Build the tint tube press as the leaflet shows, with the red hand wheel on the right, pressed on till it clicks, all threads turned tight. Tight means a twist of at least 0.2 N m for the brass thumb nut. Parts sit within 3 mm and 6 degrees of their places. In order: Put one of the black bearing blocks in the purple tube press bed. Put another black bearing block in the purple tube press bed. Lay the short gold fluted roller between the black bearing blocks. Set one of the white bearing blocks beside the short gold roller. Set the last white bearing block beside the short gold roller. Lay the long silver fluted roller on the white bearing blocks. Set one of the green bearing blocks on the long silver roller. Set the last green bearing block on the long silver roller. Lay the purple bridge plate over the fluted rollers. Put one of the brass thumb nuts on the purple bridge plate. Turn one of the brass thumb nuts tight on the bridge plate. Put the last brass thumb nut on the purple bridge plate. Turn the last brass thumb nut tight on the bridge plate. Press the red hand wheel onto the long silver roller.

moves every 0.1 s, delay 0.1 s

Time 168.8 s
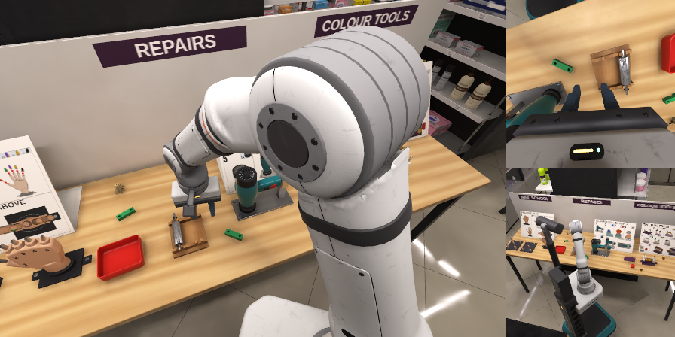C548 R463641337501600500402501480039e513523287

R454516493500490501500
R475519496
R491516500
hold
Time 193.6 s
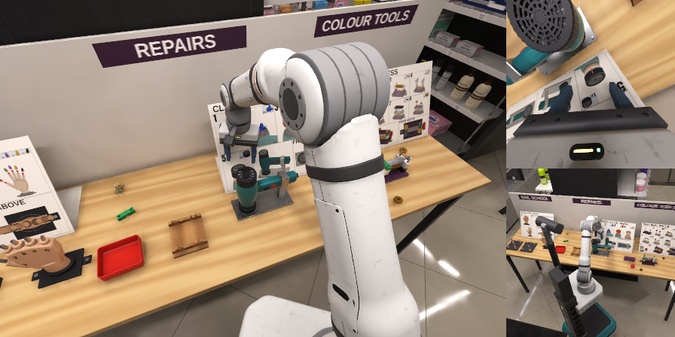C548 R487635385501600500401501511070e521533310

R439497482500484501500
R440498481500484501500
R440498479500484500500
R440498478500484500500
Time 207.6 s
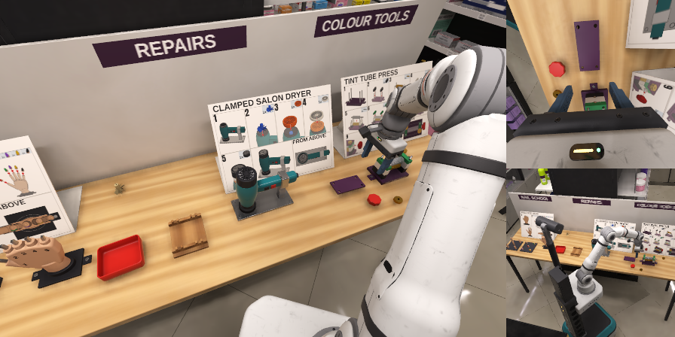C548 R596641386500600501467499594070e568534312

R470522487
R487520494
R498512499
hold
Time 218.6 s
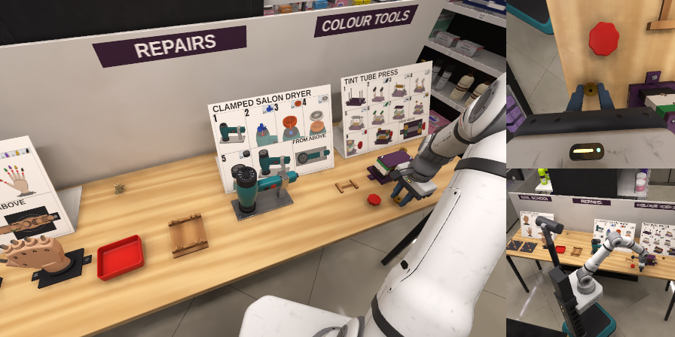C548 R621663366500600500466500594026e585540311

hold
hold
R500495500
R500488500
R500475500
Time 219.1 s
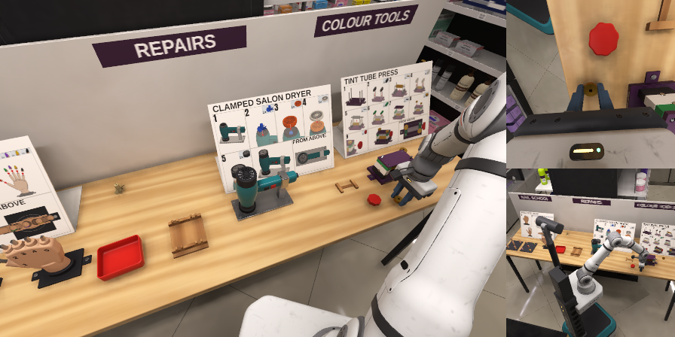C548 R621662366500600500466500594025e584539311

R500460500
R498452509
R495455524
R491467540
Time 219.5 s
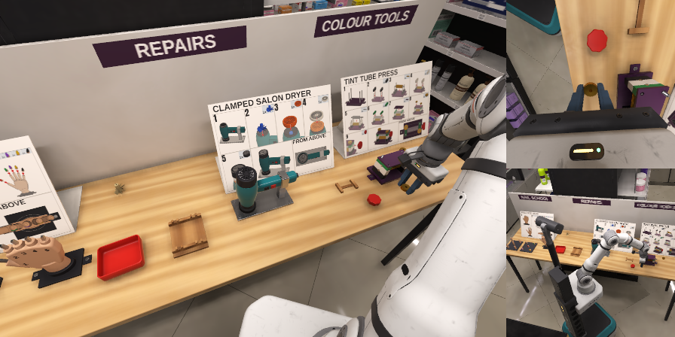C548 R621646369500600501466499594025e580534306

R488480551
R486489555
R486493555
R488497544
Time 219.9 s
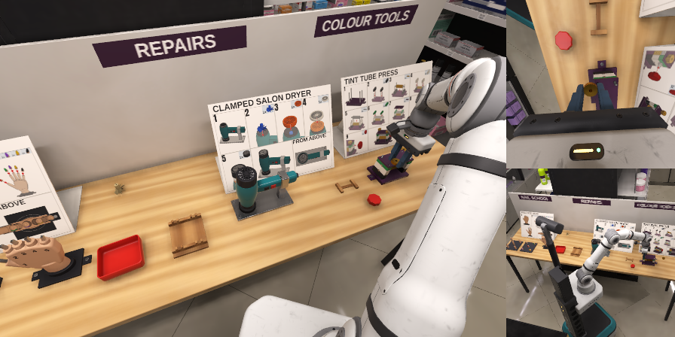C548 R617638386500600500466500594025e578538313

R493505527
R497508511
hold
hold
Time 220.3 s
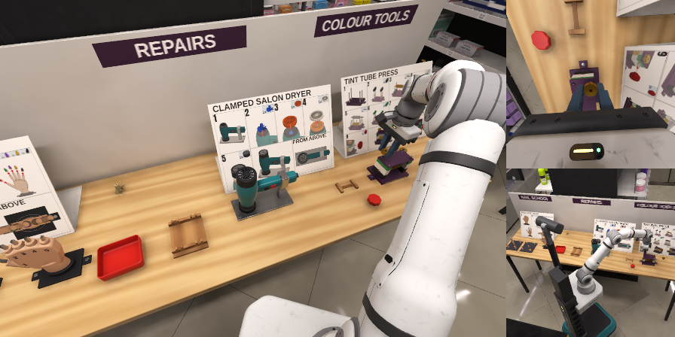C548 R613639399500600500466500594025e577545321

hold
R500500500
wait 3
R500500500500500499500
R500502500
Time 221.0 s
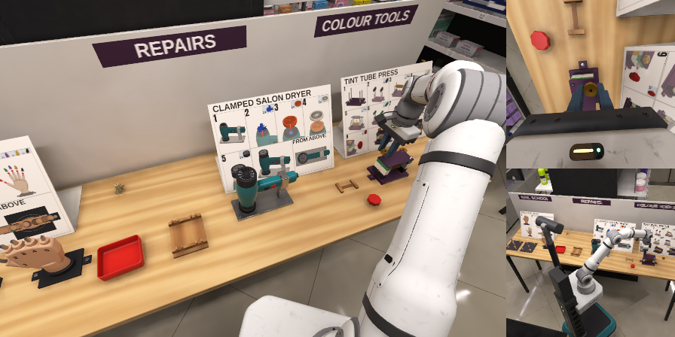C548 R613639399500600500466500594025e577545321

R500503500
R501503500
R501502500
R500501501
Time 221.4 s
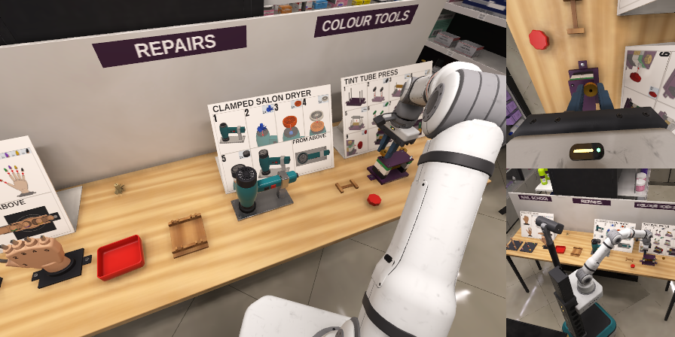C548 R613640399500600500466500594025e577545322

R499501500
hold
R499501499
R501500499
R501501499
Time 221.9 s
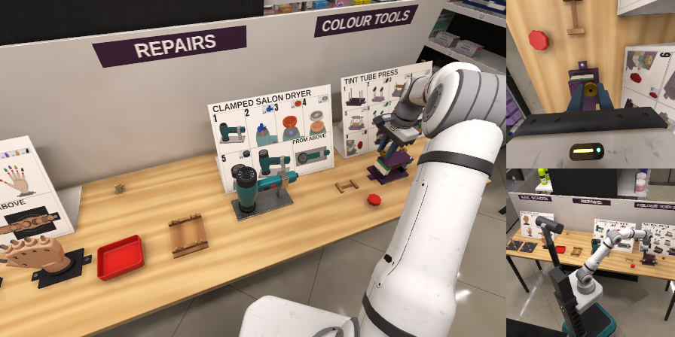C548 R613641399500600500466500594025e577545322

R501503500
R500505500
R500506500
R500505500
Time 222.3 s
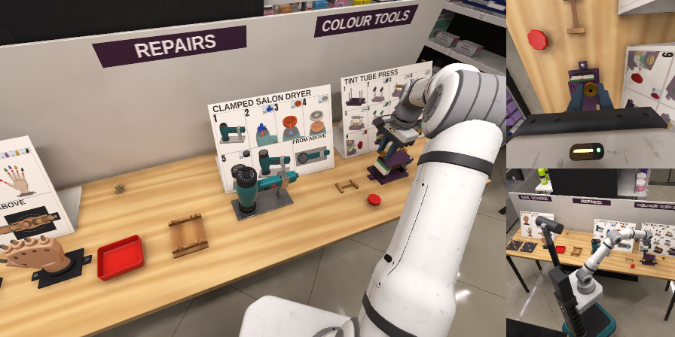C548 R613642399500600500466500594025e577546322

R500499500
hold
hold
hold
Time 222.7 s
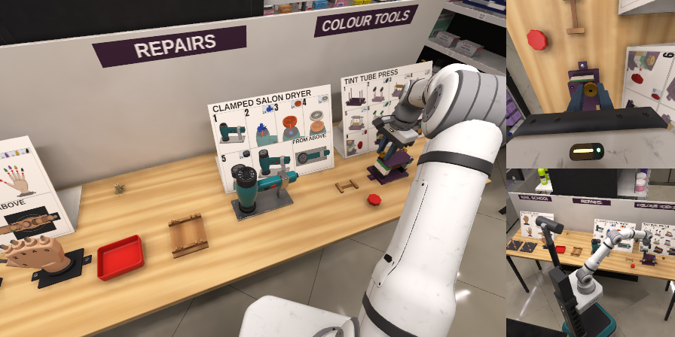C548 R613642399500600500466500594025e577546322

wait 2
R500500500500511499506
R500500500500525499500
R500501500500541500500
R500501500501553500500
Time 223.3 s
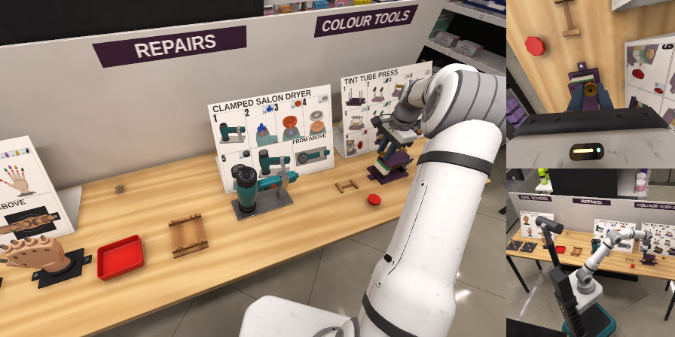C548 R613642399501600500481500598025e577546322

R500501500501559500500
R500501500501560500500
R500500500501559500500
R500500500501559500500
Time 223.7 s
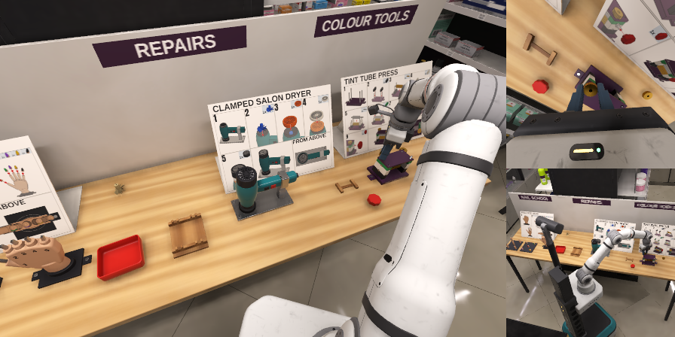C548 R613642399501600500557499582025e577546322

R500500500501560499500
R500500500500558499500
R500500500500548500500
R500500500501535500500
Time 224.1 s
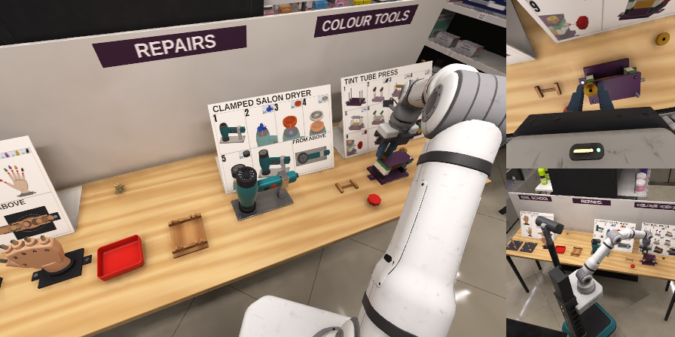C548 R613642399501600500599499513025e577546322

R500500500501520500500
hold
hold
hold
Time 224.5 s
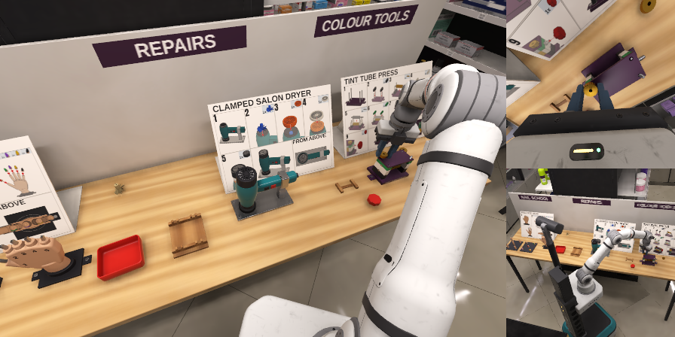C548 R613642399501600501598500479025e577546322

R500500500500488500510
R500500500500474500500
R500500500499457500500
R500500500499446500500
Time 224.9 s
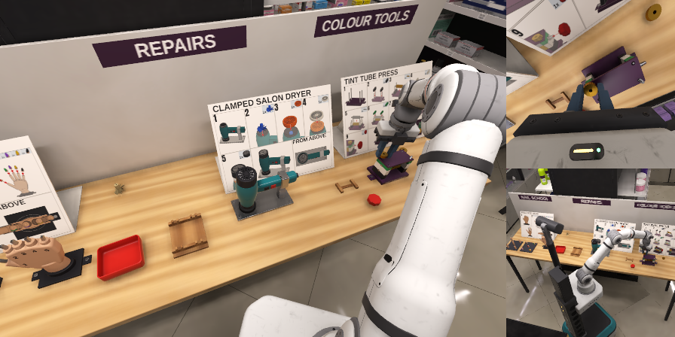C548 R613642399501600501600499496026e577546322

R500500500500440500500
R500500499500439500500
R501500499499439500500
R500500500499439500500
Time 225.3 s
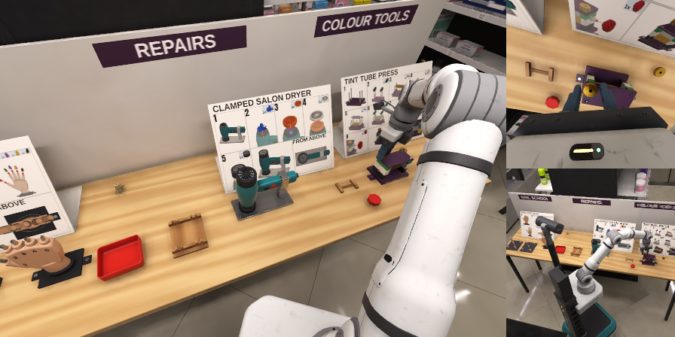C548 R613643399501600501579499562035e577546322

R500500500499439501500
R500499500500439501500
R500499500500439500500
R500500500500439500500
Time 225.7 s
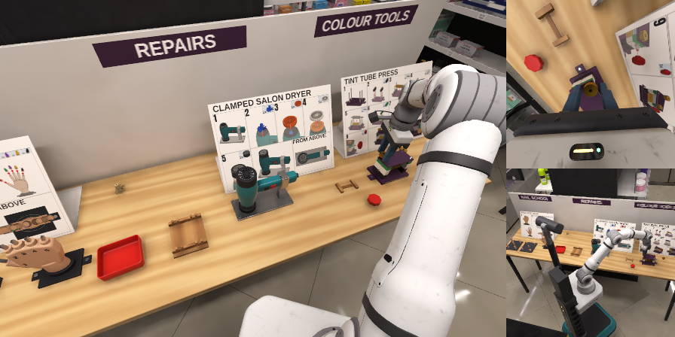C548 R613643399500600500493500600035e578546322

R499500500499439500500
R500500500499439500500
R500500500499439500500
R500499499500439500500
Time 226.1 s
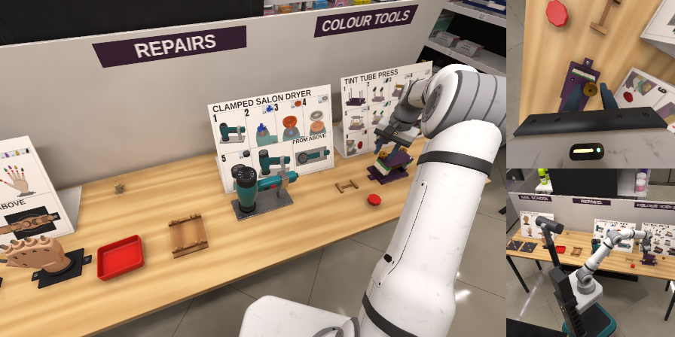C548 R613643399501600500419500559035e577546322

R500500499500439500500
R500499500500439500500
R500500500499439500500
R500500500499439500500
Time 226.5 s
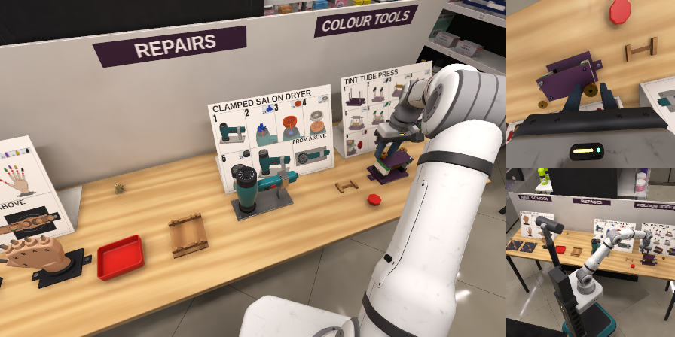C548 R613643399501600501403501476035e577546322

R500500500499439500500
R500499500500439500500
R500500500500439500500
R500500499500441500500
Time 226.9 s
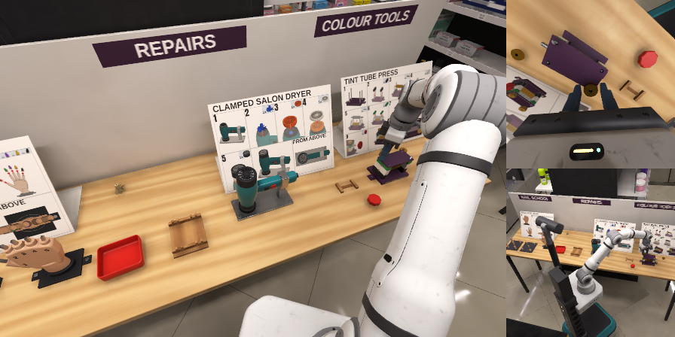C548 R613643399501600500455500411035e577546322

R500500500500451500500
R500499500500466500487
R500499500500493500500
R500500499500518500500
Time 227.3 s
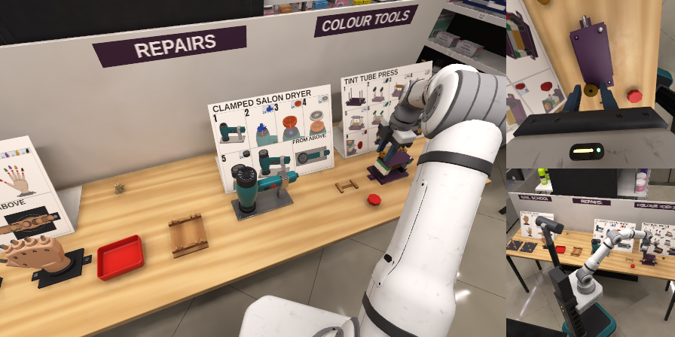C548 R613643399501600501518500402035e577546322

R500500500500540500500
R500500500500554500500
R500500500500560500500
R500500500501561500496
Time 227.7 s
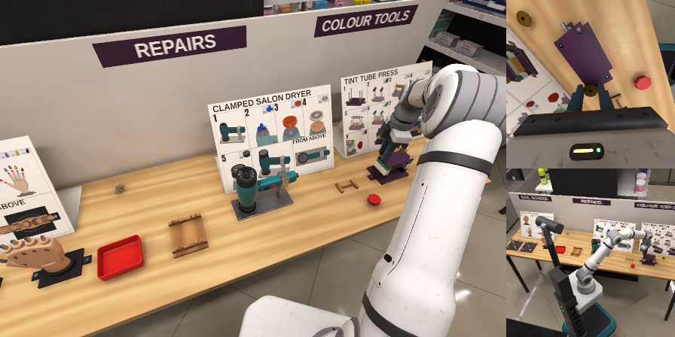C548 R613643399501600500476500403026e577546322

R500500500501561500500
R500500500501561500500
R500500500500561500500
R500500500500561500500
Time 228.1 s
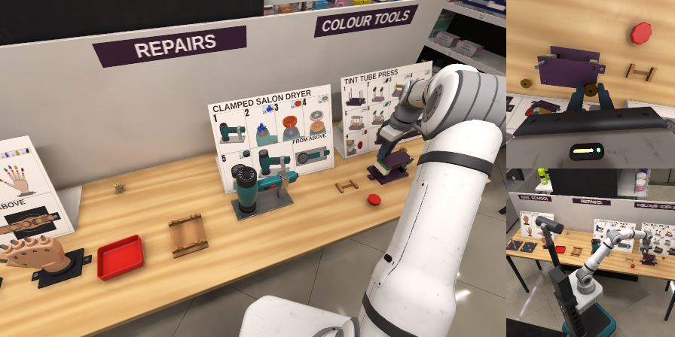C548 R613643399500600501411501455026e577546322

R500500500500561499500
R500500500501561499500
R500500500501561500500
R501500500501561500500
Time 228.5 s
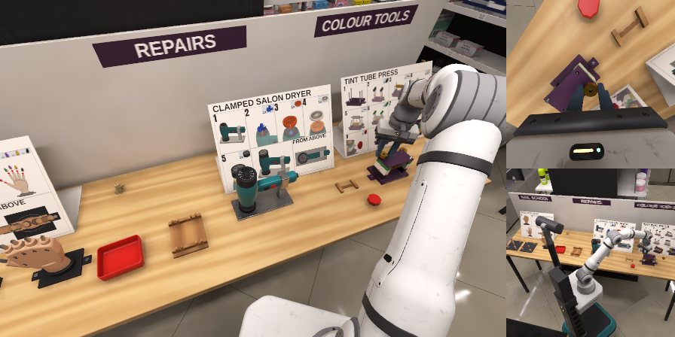C548 R613643399501600500408501539026e577546322

R501500500500561500500
R501499500501561500500
R501499500501561500500
R501499500501562500500
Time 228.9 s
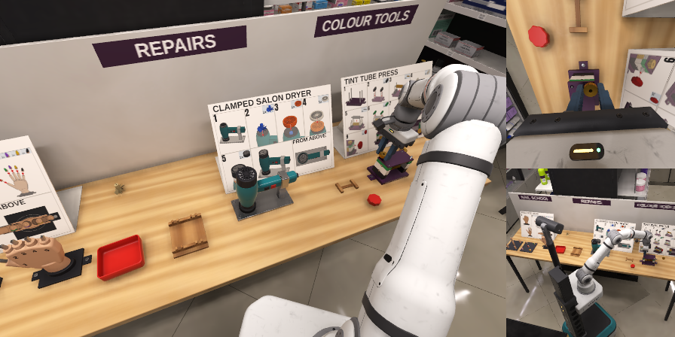C548 R613643399501600500471500596026e577546322

R501499500500562500500
R501499500501561499500
R501499500501561499500
R501499500501561499500
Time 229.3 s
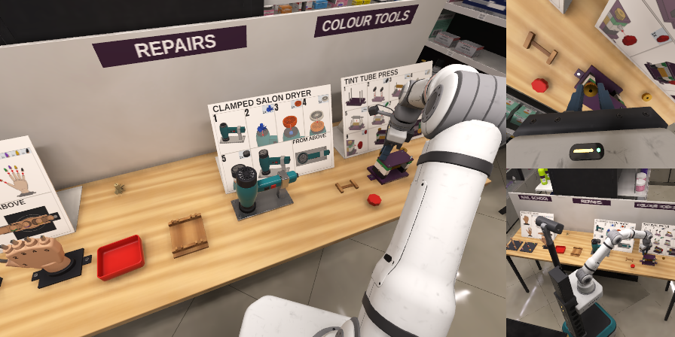C548 R613643399500600500554500584026e577546322

R500499500501561500500
R500499500501559500500
R500499500500549500500
R500499500500536500500
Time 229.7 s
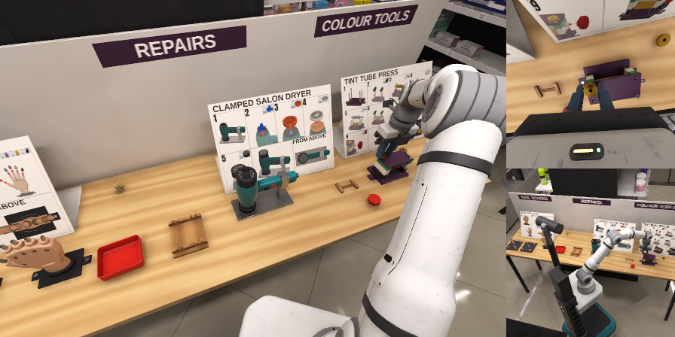C548 R613643399500600500599499514026e577546322

R500499500500520499500
hold
hold
hold
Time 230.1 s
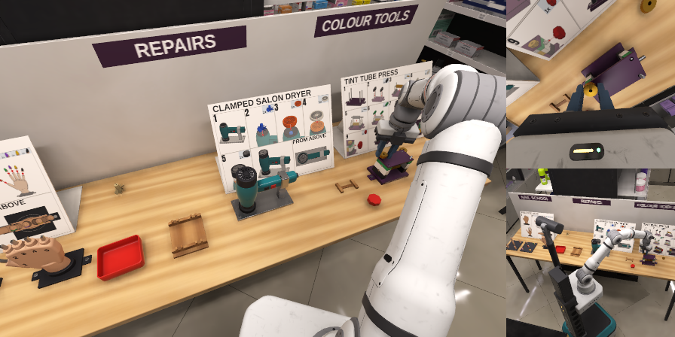C548 R613643399501600500598499480026e577546322

R500499500500488500510
R500499500500474500509
R500499500500458500500
R500500499500446500500
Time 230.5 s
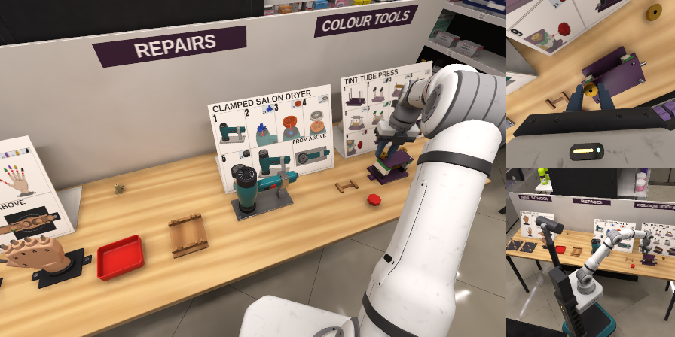C548 R613643399501600500600499497032e577546322

R500500499500440500500
R500500500499439500500
R500500500499439500500
R500501500499439500500
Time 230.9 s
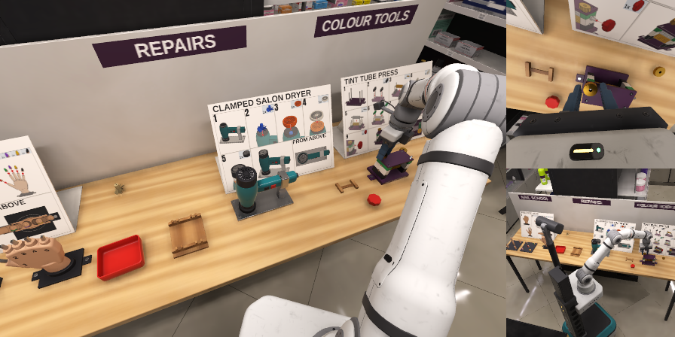C548 R613642399501600501572499570035e577546322

R500500499499439500500
R500499499499439500500
R500499500499439501500
R500500500499439501500
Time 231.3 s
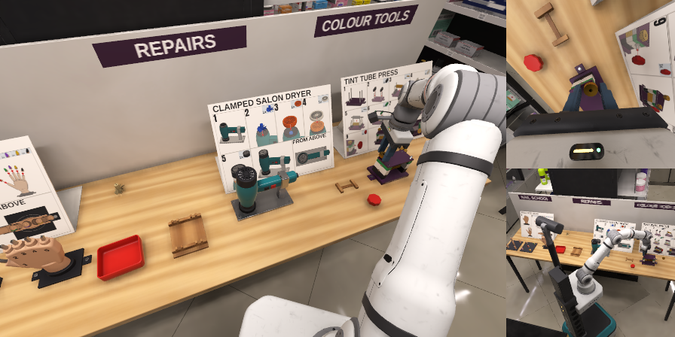C548 R613643399501600500504500600035e577546322

R500500500500439500500
R500500500500439500500
R500499500499439500500
R500500500499439500500
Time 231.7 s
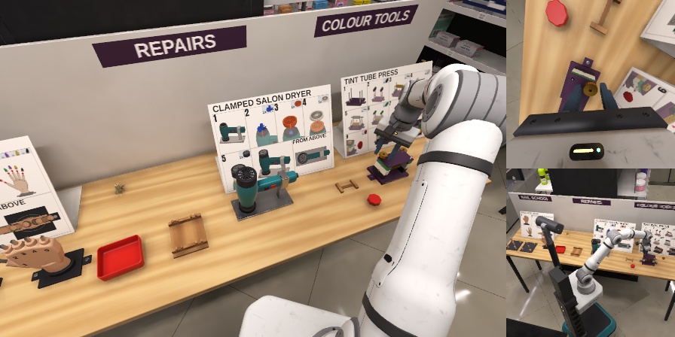C548 R613642399501600501419500559035e577546322

R500500500500439500500
R500499499500439500500
R500499499499439500500
R500500500499439500500
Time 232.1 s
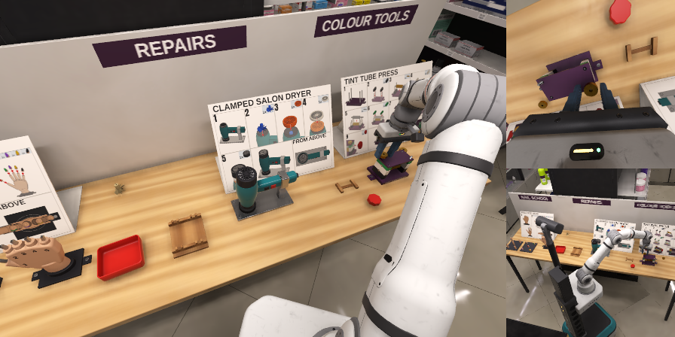C548 R613642399501600501403501476035e577546322

R500500500499439500500
R500500500500439500500
R500500500500439500500
R500500500500441500500
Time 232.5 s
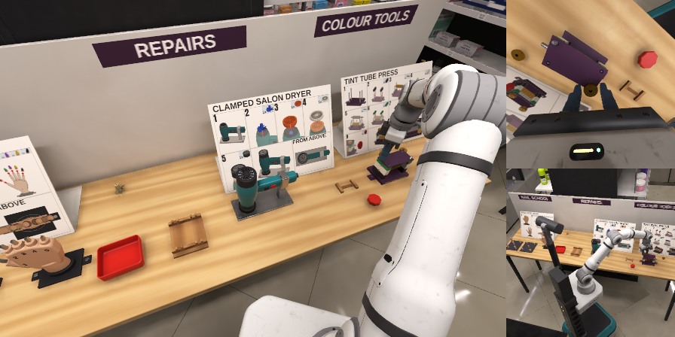C548 R613643399501600500455501411035e577546322

R500500500499451500500
R500499500500466500487
R500499500500492500500
R500499499500518500500
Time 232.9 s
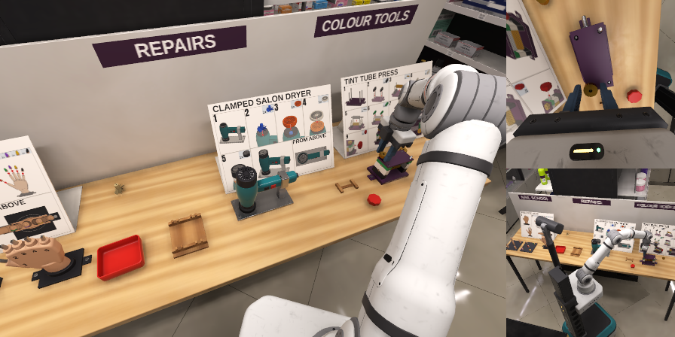C548 R613643399501600500523500403035e577546322

R500500499500540500500
R500500500501554500500
R500500500501560500500
R500500500500561500500
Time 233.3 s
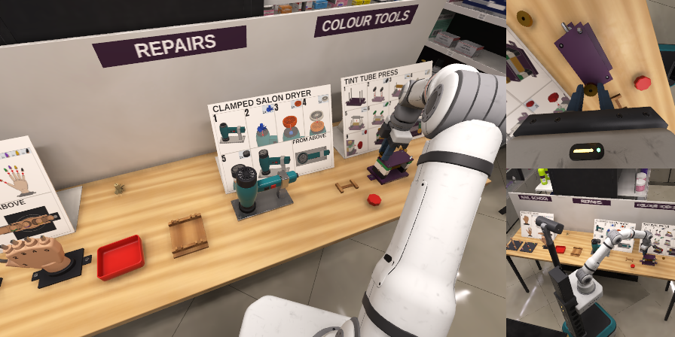C548 R613642399501600500487500401026e577546322

R500500500500561500500
R500500500501561500500
R500500500501561500500
R500500500501561500500
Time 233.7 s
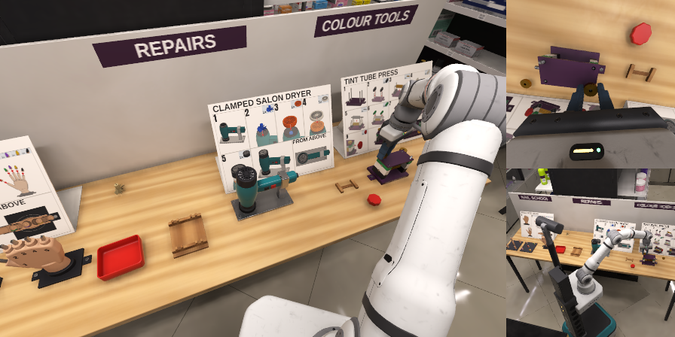C548 R613642399500600500411501455026e577546322

R500500500500561499500
R500500500500561499500
R501500500501561500500
R501500500501561500500
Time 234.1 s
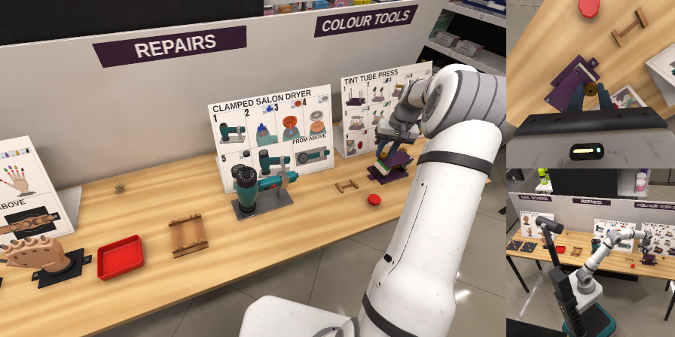C548 R613642399501600500408501539026e577546322

R501500500501561500500
R501500500500561500500
R501500500500561500500
R501500500501561499500
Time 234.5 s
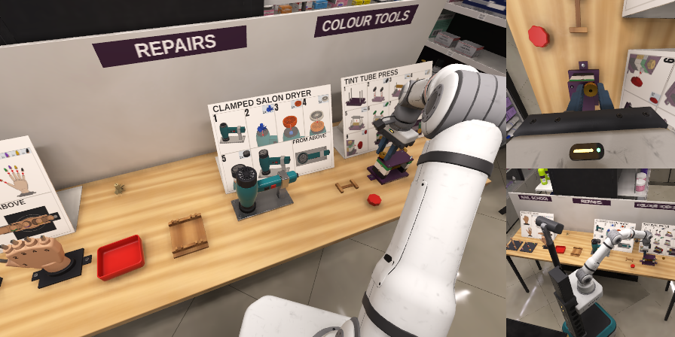C548 R613643399500600500470500595026e577546322

R501500500501562499500
R501500500501562499500
R501500500501561500500
R501500500501561500500
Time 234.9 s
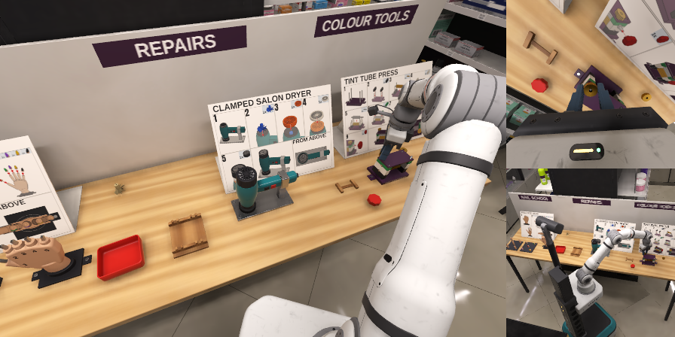C548 R613643399501600500554500584026e577546322

R501500499501561500500
R501499499500559499500
R501499499500549499500
R500499499500536499500
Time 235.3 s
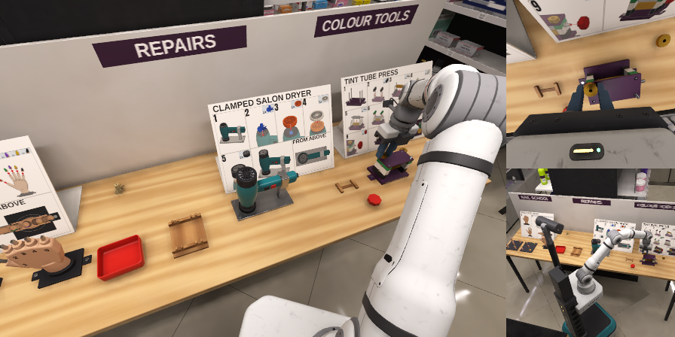C548 R613643399500600500599500514026e578546322

R500499499500520500500
hold
hold
hold
